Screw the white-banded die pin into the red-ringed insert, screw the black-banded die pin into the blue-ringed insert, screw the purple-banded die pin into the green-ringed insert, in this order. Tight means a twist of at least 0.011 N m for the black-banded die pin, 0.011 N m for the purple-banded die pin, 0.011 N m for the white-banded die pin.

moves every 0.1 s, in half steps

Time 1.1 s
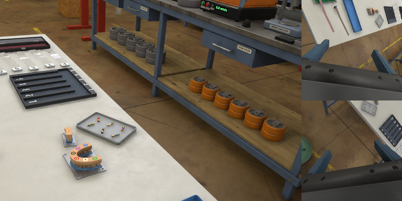C527 R564532505466580451407463504110e681486612 L590550312434568533505460591110e730581273

R503496500 L503498500
R497500495
R487506484
R469518468
R450530451
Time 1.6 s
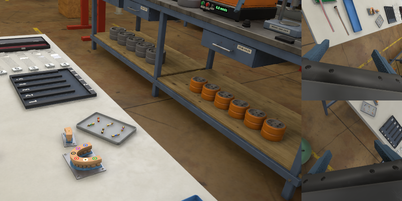C527 R559535501466580451407463504110e675485612 L591550312434568533505460591110e730581273

R436538440
R430542432 L503496500
R430542432
R430542432500500503496
R431542433
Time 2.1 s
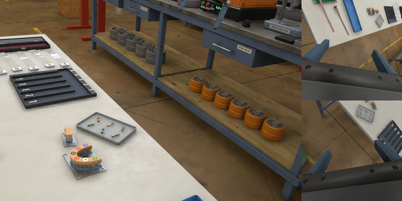C527 R540546483466581452407463503110e644483606 L590550312434568533505460591110e730581273

R431544433499500502485e372536464
R431546433e374552463
R430548432500502500485e374566460
R433546434
R433546434500500503483
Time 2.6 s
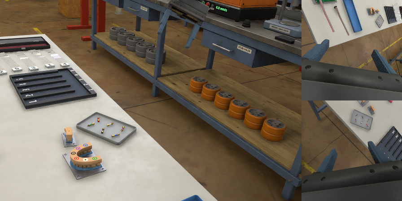C527 R522560466466581452407464504070e615495597 L590550312434568533505460591110e730581273

R433550434501502498500
R433550434505506491485
R440548441512510484500
R450540451518514476500
R457534461520518470488
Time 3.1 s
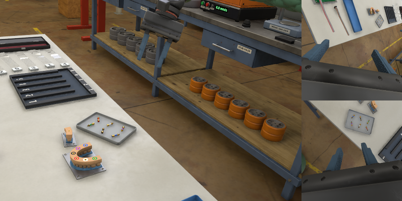C527 R506573451475589461403477508038e589522582 L590550312434568533505460591110e730581273

R462530465523522467500
R466530466529526467500
R468530464534528463494e412620363
R468532464538530462500
R466532466541532461500
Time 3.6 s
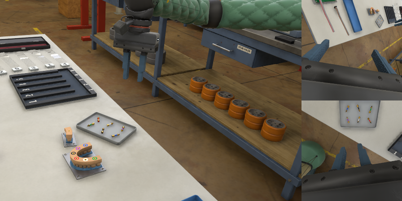C527 R496582442501599490404504529030e568551554 L590550312434568533505460591110e730581273

R468534467547534464500
R472528471546532468500e442528353 L504496501
R483520477539524476500e453482389
R488514487530518484500e461448422
R489510491526514488500e467432434
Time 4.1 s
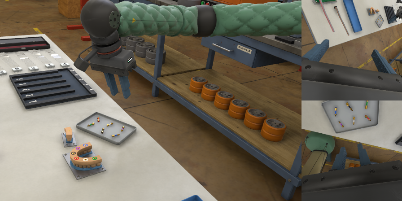C527 R490590436525595520416512553030e555553526 L590550312434568533505460591110e730581273

R489512491525514490500e469434431
R488516487526516488500e468430417
R488524487529516488500e470430406
R488522487532516488500e473430393 L501498498
R488526487530514489500e478442384 Le492502503
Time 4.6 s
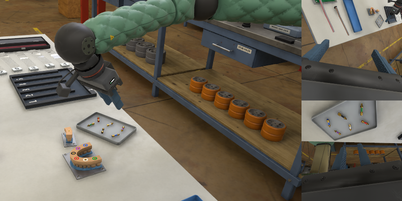C527 R486595433538585536424507565030e549534509 L590550312434568533505460591110e730581273

R488532487529514491500e484462381
R491534492521510494500e489484396 Le492504503
R495528496510504498500e493500431
R500516500e497504455 L503496503e495502503
Le492504503
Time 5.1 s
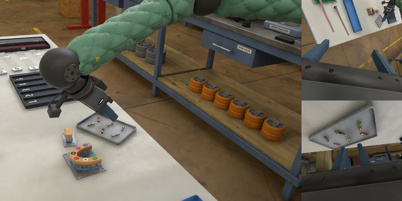C527 R484603431546576545429501571030e547527493 L590550312434568533505460591110e730581273

R503498500
hold
hold
hold
R504496501
R506492502
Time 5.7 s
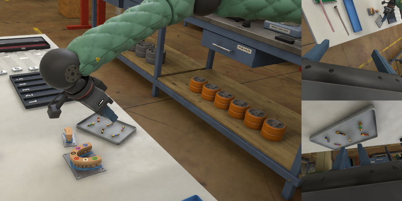C527 R484604431545577545429500570030e547527493 L590550312434568533505460591110e730581273

R506492502 L503496500
hold
R504496501
hold
R504496501502500501482
R501498498
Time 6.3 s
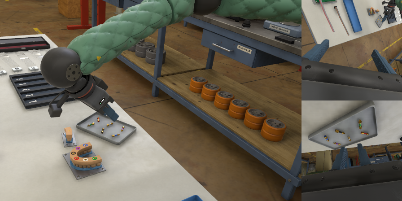C527 R484603431545577546429500570030e547527494 L590550312434568533505460591110e730581273

R500504494e498508459
R501510493e498506453 Le492500503
R501514496e497508455
R501516498e497512458
R501512498
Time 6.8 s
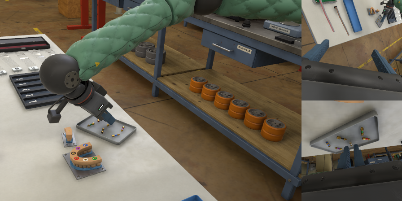C527 R484607430545576546429500570012e547526490 L590550312434568533505460591110e730581273

R503506500
R504504501 L504498501
R504500501
hold
hold
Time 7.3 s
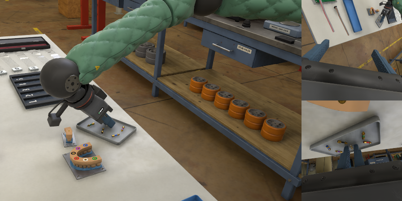C527 R484609430545577546429500570012e547526490 L590550312434568533505460591110e731580273

R503494500500500500488
hold
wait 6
R503496500
R504496498
hold
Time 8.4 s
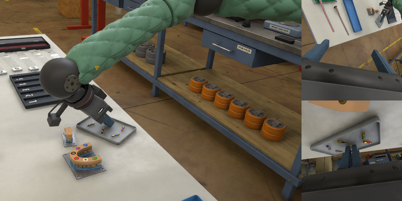C527 R484609430545577546429500570005e547526490 L590550312434568533505460591110e731580273

hold
R503492500
R501482496497500503500
R499468492493498508500
R495458478483498517500
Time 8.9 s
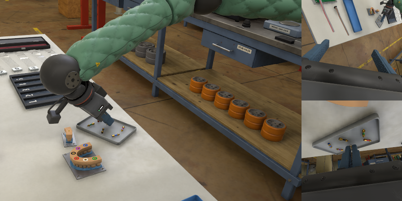C527 R483606429543578545429500570005e547525491 L590550312434568533505460591110e731580273

R493454462470500529500
R489458451462500536500
R486462446456500539500
R484472442456500539500
R484478442456500539500
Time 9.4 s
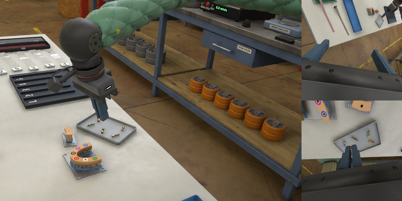C527 R480597417516597516428500569005e549519507 L591550312434568533505460591110e731580273

R486482440458500540500
R486484440458500540500e507506535
R487490441458498540500e507512532
R487494441456498542500e507520532
R486498443456500542500e506526529
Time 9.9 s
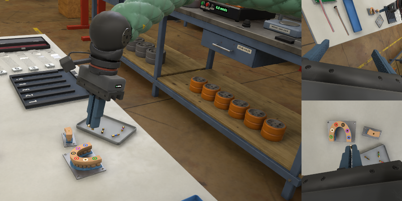C527 R476594402482596480427500568005e552520520 L590550312434568533505460591110e730581273

R487500444456500542500e505528522
R489506446458500540500e504530517
R489510451460498537500
R493518459466498534500
R495518472472500526500
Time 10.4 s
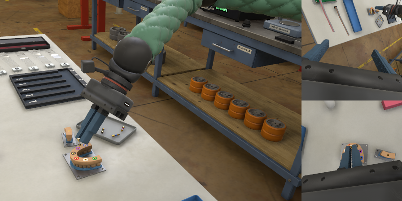C527 R472597389453573450427500568005e554527527 L590550312434568533505460591110e730581273

R500518482482500518500
R502516491
R504508495497500503500
R504500498499500502500
R503496500
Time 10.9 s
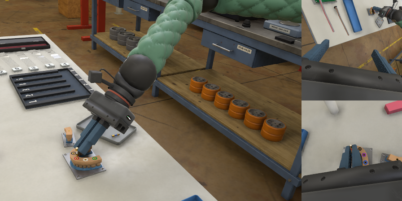C527 R471600386448564444427499568005e554531528 L590550312434568533505460591110e730581273

hold
hold
hold
R501498498501498498500
hold
R501500498
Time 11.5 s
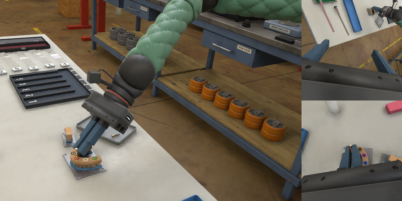C527 R471601386449565444426500567005e554531527 L590550312434568533505460591110e730581273

hold
R503502500
R503500500
R503500500
R503498500
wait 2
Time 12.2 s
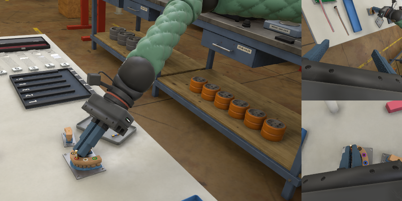C527 R471602386449565444426500567005e554531527 L590550312434568533505460591110e730581273

hold
hold
R501498498
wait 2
R503500497501506498500
R503500497501516498500
R503500497502526501500e491508468
R503500497500532500500
